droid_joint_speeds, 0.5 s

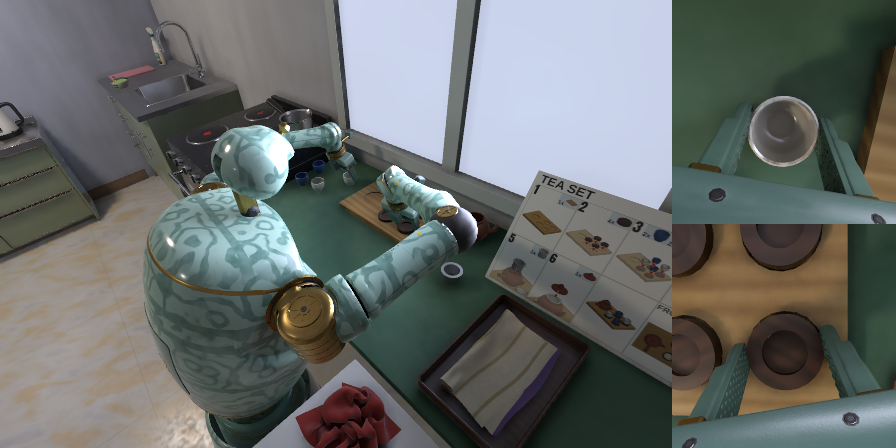R joints 119 11 -106 89 -121 80 -135, 616 4 815, 34 8 -94, 22 -98 0, 58. L joints 107 56 -89 87 103 -85 58, 669 359 819, 35 -1 -94, 2 -100 1, 51. Torso joints 149. Base. Camera 13 -567 1519, 40 66 -64, 80 -59 -12

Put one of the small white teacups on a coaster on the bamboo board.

[-0.01, -0.01, -0.01, -0.01, -0.01, -0.01, 0.00, 0.56, 0.00, 0.00, 0.00, -0.01, 0.00, 0.00, 0.00, 0.59, 0.000, 0.000, 0.000, 0.000]
